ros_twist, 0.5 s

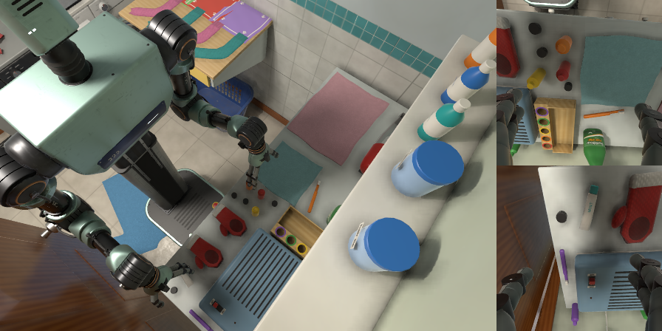R 401 -260 1031, 30 0 -96, 1 100 0, 115, tips 0 -65 147, 12 67 148, -12 67 148. L 392 235 1054, 25 0 -97, 0 100 0, 126, tips 0 75 145, 12 -74 147, -12 -74 147. Base. Camera 574 -91 2033, -23 29 -93, 79 62 0

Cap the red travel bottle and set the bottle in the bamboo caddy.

right_twist: {linear: {x: -0.015, y: -0.028, z: -0.052}, angular: {x: 0.00, y: 0.06, z: -0.02}}
right_gripper: {position: 0.091}
right_thumb: {thumb_x: 0.000, thumb_y: 0.015, thumb_z: -0.007}
right_index: {index_x: 0.000, index_y: -0.012, index_z: -0.005}
right_middle: {middle_x: 0.000, middle_y: -0.012, middle_z: -0.005}
left_twist: {linear: {x: 0.000, y: 0.000, z: 0.000}, angular: {x: 0.00, y: 0.00, z: 0.00}}
left_gripper: {position: 0.126}
left_thumb: {thumb_x: 0.000, thumb_y: 0.000, thumb_z: 0.000}
left_index: {index_x: 0.000, index_y: 0.000, index_z: 0.000}
left_middle: {middle_x: 0.000, middle_y: 0.000, middle_z: 0.000}
cmd_vel: {linear: {x: 0.000, y: 0.000}, angular: {z: 0.000}}
